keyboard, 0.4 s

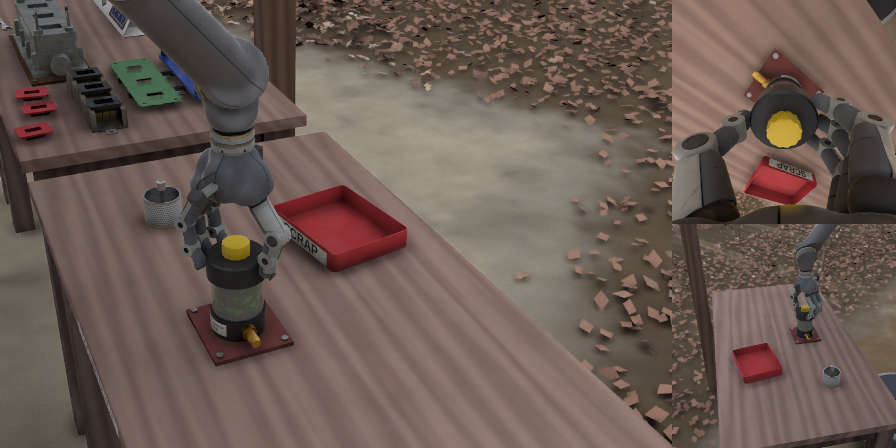R -128 685 1075, 0 100 1, -88 -1 48, 83, tips 0 -54 176, 30 44 178, 0 52 178, -30 43 178. Base. Camera 821, 1 50 86, 100 -3 0

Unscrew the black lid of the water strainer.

> r3 q39 x15
